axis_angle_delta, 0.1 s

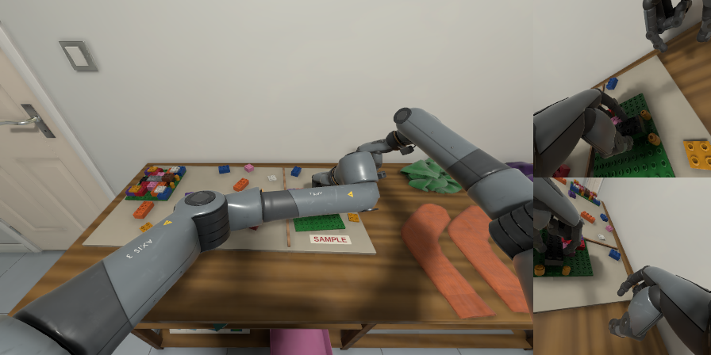R 723 -322 101, 0 0 -100, 63 78 0, 27, tips 17 17 123, 26 76 125, 6 44 75, -13 40 66. L 606 -168 62, 0 0 -100, -94 -35 0, 14, tips 17 -26 123, 26 -69 124, 6 -45 64, -14 -42 56. Base. Head 3 38. Camera 137 4 505, 79 4 -61, 5 -100 0

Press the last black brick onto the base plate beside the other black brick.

right position: 0.0 0.0 0.0; gripper: 2.7; thumb: 0.0 0.0 0.0; index: 0.0 -0.1 0.0; middle: 0.0 -0.1 0.0; ring: 0.0 0.0 0.0
left position: 0.0 0.1 -0.7; gripper: 0.0; thumb: 0.1 -0.7 -0.1; index: -0.1 0.6 -0.1; middle: 0.0 0.0 0.0; ring: 0.0 0.0 0.0
base: 0.0 0.0 0.0
